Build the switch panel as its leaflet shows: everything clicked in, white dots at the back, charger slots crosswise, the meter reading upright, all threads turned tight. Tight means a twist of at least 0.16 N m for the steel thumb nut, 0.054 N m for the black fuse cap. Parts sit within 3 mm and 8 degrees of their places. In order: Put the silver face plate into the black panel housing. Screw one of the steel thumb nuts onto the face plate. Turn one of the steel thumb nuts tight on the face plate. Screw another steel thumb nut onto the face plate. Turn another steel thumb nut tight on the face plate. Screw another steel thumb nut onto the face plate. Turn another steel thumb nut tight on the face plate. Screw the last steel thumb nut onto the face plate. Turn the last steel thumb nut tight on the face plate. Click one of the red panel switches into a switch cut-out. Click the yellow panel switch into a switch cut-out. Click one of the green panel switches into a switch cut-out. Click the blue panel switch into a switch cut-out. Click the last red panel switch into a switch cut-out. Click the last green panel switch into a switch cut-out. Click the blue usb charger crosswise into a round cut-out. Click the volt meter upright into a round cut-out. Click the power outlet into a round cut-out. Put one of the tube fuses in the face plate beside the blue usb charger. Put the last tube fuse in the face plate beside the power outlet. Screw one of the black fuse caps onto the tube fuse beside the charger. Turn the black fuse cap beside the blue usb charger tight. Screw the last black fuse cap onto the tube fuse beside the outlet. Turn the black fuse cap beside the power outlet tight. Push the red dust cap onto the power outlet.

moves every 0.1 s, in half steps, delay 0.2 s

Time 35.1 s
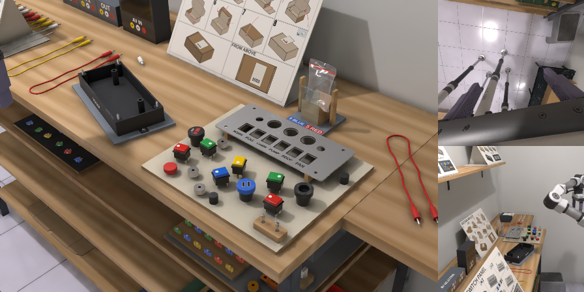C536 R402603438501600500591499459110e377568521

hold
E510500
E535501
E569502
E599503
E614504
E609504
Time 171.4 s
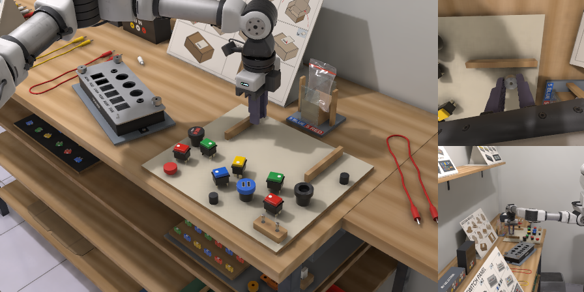C536 R512667512500600500552500586021e423601525

R414468502500400500500
R411478502500392500500
R414486502500392503500
R415490501499392501500
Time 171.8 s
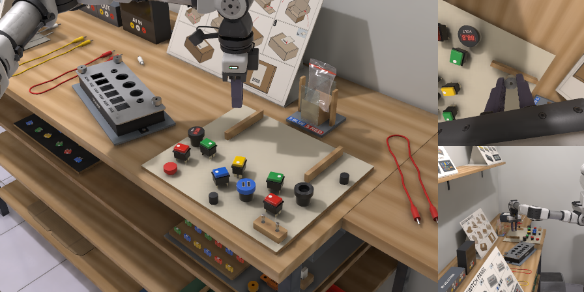C536 R499657513501600500503500600021e411594529

R417492502500392500500
R417492502500392500500
R419492502499392501500
R419494502499392501500e421494495
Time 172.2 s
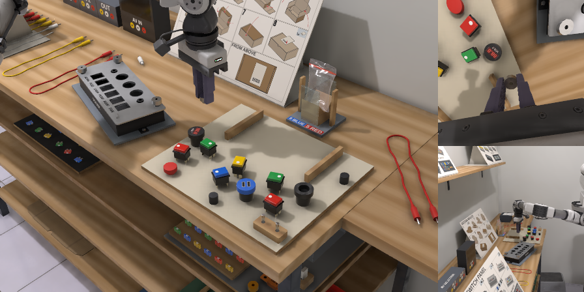C536 R482655513501600500434500575021e394587529

R417494502501392501500e418506495
R417494502501392501500e416498488
R417492502500392500500e414504484
R414494502499392501500e411502478
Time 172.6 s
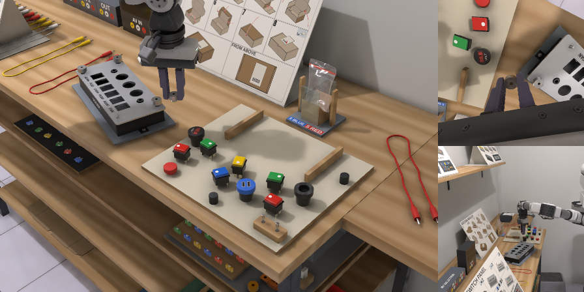C536 R466653513500600500400500510021e378584528

R411498502499394501500e409490468
R408500503500396503500e409472457
R421506501501412501500
R443512500500438500500
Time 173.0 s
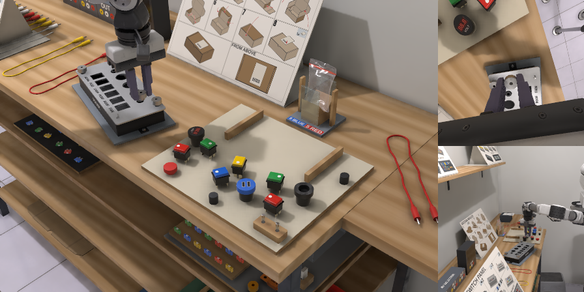C536 R448652514500600500421500439021e360583523

R469514501500466500500
R487508502
hold
hold
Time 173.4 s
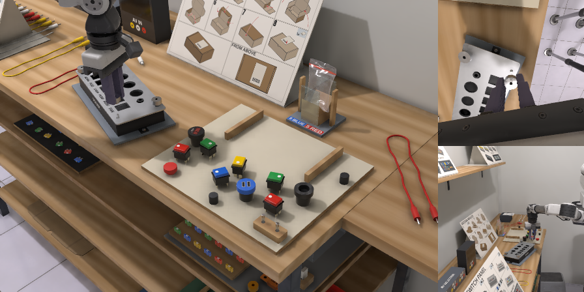C536 R436654513500600500456500410021e348579517

R501516499500492500500
R504528498500484500500
R504534498500480500500
R503528500500480500500
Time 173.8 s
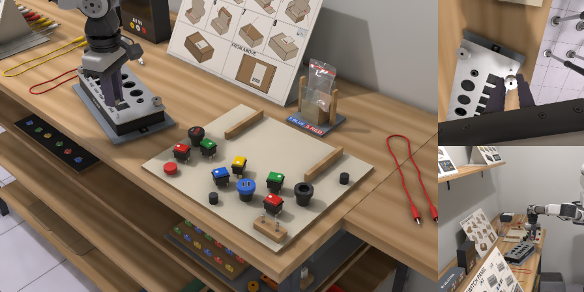C536 R436656513500600500461500408021e348579517

R500526500500486500500
R500524500500504500500
R500516500500550500500
R500506500500596500500
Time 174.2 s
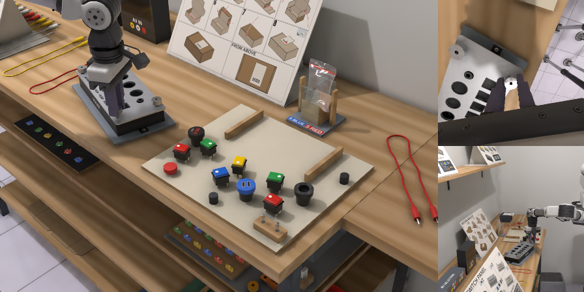C536 R436662513500600500471500404021e349580518

R497506500500622500500e490534507
R497506500499630501500
R497506500497630500500
R497506500497632500500
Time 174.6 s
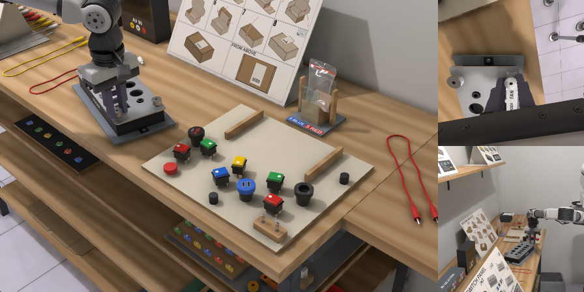C536 R436663513500600500419500441021e349585519

R497506500497632500500
R497506500499632501500
R497506500499630501500
R497506500497630500500e493532505
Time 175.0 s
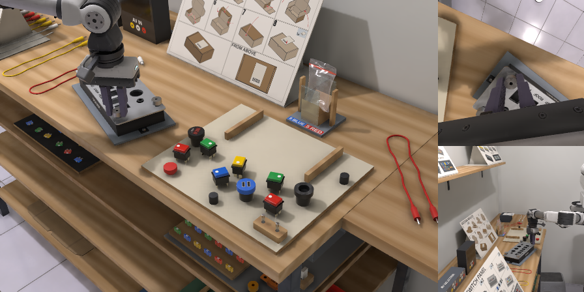C536 R436663513500600500404500527021e348590521

R497506500497630500500
R499506501499630501500
R499506501499630501500
R499506501497632503500
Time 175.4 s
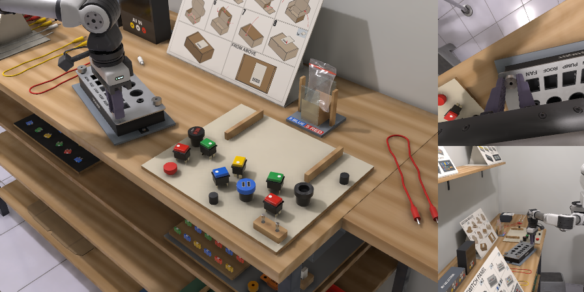C536 R436663513501600501460500592021e347595521

R499506501497632503500
R499506501497630500500
R499506501497630500500
R499506501497630500500
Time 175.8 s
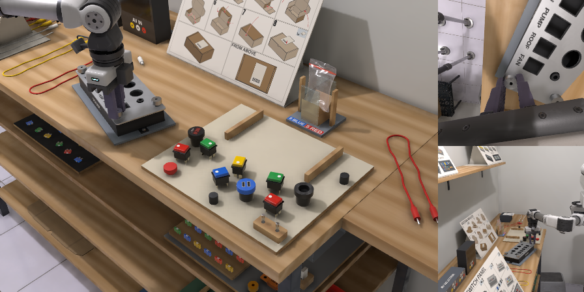C536 R436663513500600501547499588021e347599522

R499506501499632501500e504526504
R500506500499632501500
R500506500499630501500
R500506500499630501500
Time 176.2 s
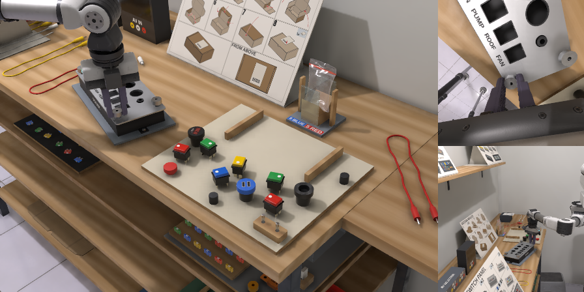C536 R436663513501600501598499518021e347603522

R500506500497632503500
R500506500497632503500
R500506500497630500500
R500506500497622500500
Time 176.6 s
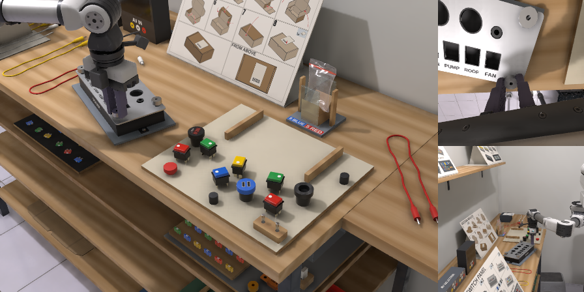C536 R436663513500600500575500434021e347606523

R500506500499582501500
hold
hold
hold
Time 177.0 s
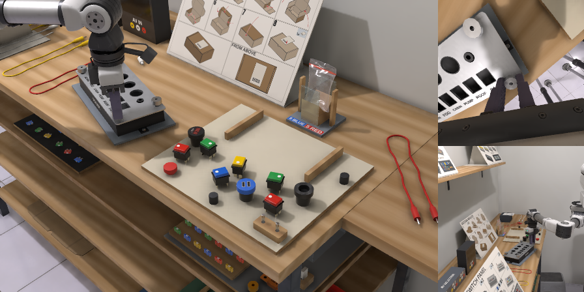C536 R436663513500600500517500401021e347607523

R500506500500500500510
R500506500500500500508
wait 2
R500500500500476500500
R499498499500430500500e496500499
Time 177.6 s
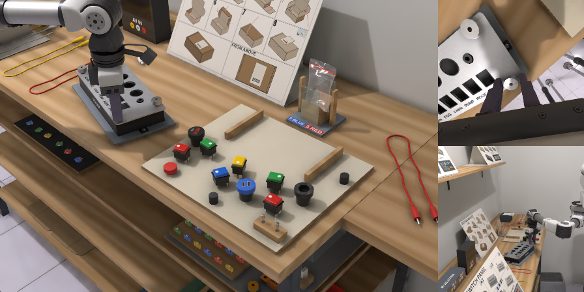C536 R436664513500600500516500401029e347608523

R497498500500394500500
R499498501501380501500
R499496501501378501500
R500498500501378501500
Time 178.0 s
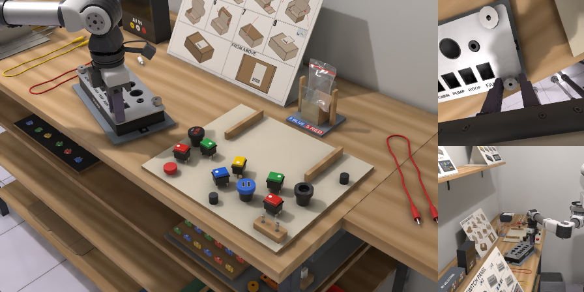C536 R436663513500600500554500416029e347608523

R500500500503378500500e496492499
R500500500503378500500
R500500500501378499500
R500500500500378500500
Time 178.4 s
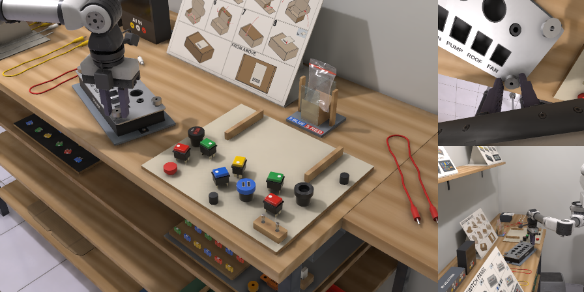C536 R436663513500600500599500485029e347604523

R500502500500378500500
R500500500501378501500
R500500500501378501500e501484499
R500500500503380500500
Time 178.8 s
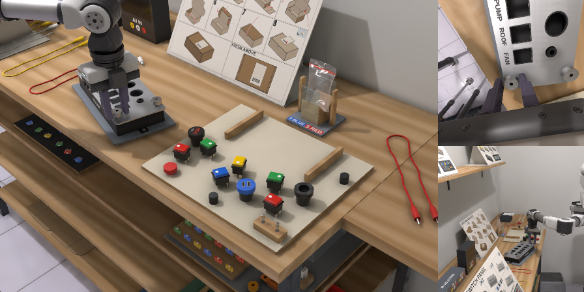C536 R436663513500600500577500564029e347601522

R500500500503380500500
R500500500503378500500e500482497
R500500500500378500500
R500500500500378500500
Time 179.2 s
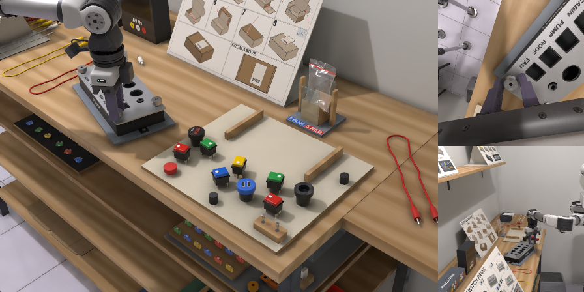C536 R436663513500600500504500600029e347597522

R500500500501378501500
R500500500503378500500e503484497
R500500500503378500500
R500500500501378499500
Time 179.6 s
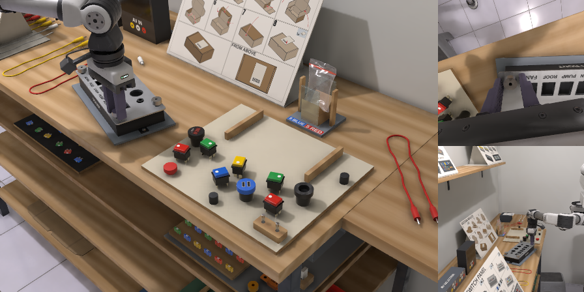C536 R436663513500600500428500569029e348593521

R500500500501378501500
R500500500501378501500
R501500501503378500500
R499498501501378499500e502476491
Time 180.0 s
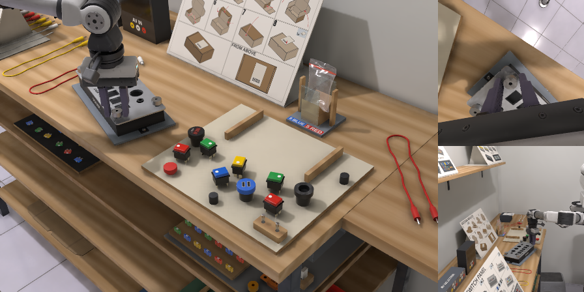C536 R436663513500600500400500492029e348589520

R500498500500404500500
R500500500500448500500
hold
hold
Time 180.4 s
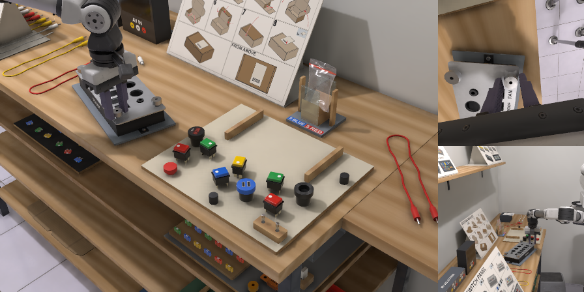C536 R436663513500600500436500423029e349584519

hold
R500500500500500500472
hold
hold
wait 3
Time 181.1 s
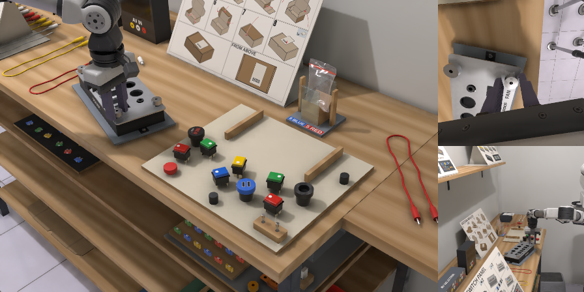C536 R436663513500600500442500419029e349583519

hold
hold
R500500500500526500500
R500500500500572500500
R500500500499610499500
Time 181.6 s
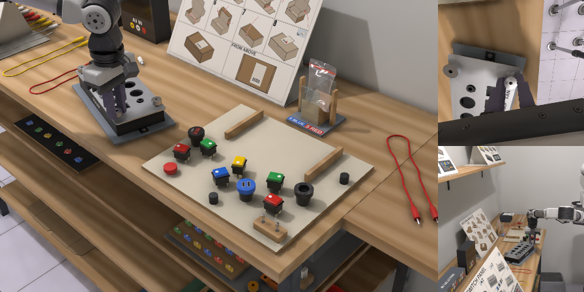C536 R436663513500600500442500419021e349583519

R500500500497624500500
R500500500497624500500
R499500499497624500500e495530506
R499500499499624501500
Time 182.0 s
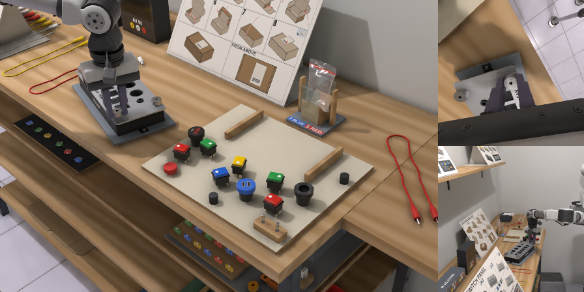C536 R436663513500600500405500469021e348587520

R499500499499626501500
R499500499497626500500
R499500499497626500500
R497500500499624501500
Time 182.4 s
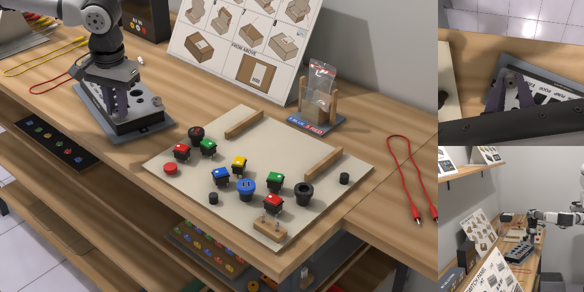C536 R436663513500600501415500552021e348592521

R497500500499624501500
R497500500499624501500e499526504
R497500500499626501500
R497500500496626502500
